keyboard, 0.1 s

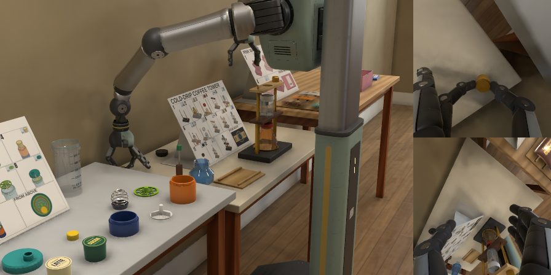R 162 402 2508, 1 100 -1, 99 -1 15, 100, tips 0 -59 145, 23 58 147, 0 58 147, -23 57 147. L -321 710 1996, -2 100 0, -97 -2 -24, 21, tips 0 22 144, 23 -94 136, 0 -17 145, -23 -96 135. Base. Camera 732, 0 29 96, 100 1 0

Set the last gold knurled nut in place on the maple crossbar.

L> x15 index 0 2 1 ring 0 1 1
